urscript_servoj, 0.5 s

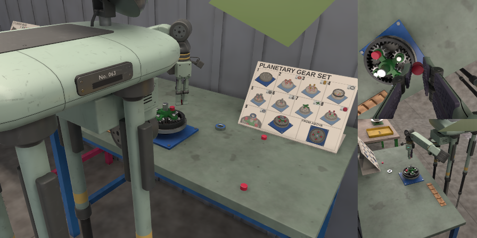R joints -79 107 52 130 51 105 -28, 500 33 183, 0 0 -100, -57 -82 0, 20. Torso joints 619. Base. Camera -328 -575 600, 72 54 -44, 60 -80 1
servoj([-1.3729, 1.8735, 0.9096, 2.2742, 0.8933, 1.8298, -0.4901])
rq_move(213)
set_torso([0.619])
set_base([0.000, 0.000, 0.0000])

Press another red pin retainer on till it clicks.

servoj([-1.7113, 1.8567, 1.0172, 2.3442, 0.9789, 1.7386, -0.0694])
rq_move(237)
set_base([0.000, 0.000, -0.0001])
